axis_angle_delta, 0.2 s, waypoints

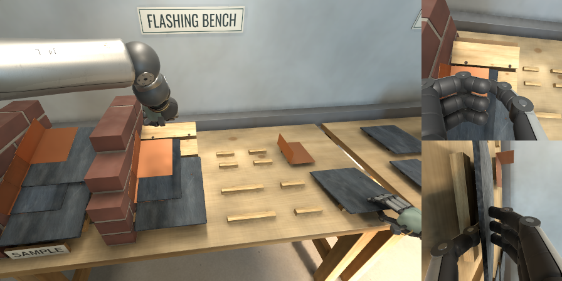R 492 -696 59, 97 13 -22, 22 2 98, 0, tips 0 -15 142, 23 3 146, 0 3 145, -23 2 144. L 742 21 341, 70 -6 -71, -6 -100 2, 0, tips 0 0 145, 23 -11 108, 0 -11 108, -23 -11 108. Base. Head -10 35. Camera 141 -20 667, 80 -14 -58, -18 -98 0

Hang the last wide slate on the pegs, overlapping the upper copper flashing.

right position: 0.0 0.0 1.2; rotation: 0.12 -0.99 -0.05 10.4; thumb: 0.0 1.8 -0.8; index: 0.0 -1.0 -0.5; middle: 0.0 -1.0 -0.5; ring: 0.0 -0.7 -0.3
left position: 0.0 0.0 0.0; gripper: 0.0; thumb: 0.0 0.0 0.0; index: 0.0 0.0 0.1; middle: 0.0 0.0 0.0; ring: 0.0 0.0 0.1
base: 0.0 0.0 0.0
head: 0.1 0.1
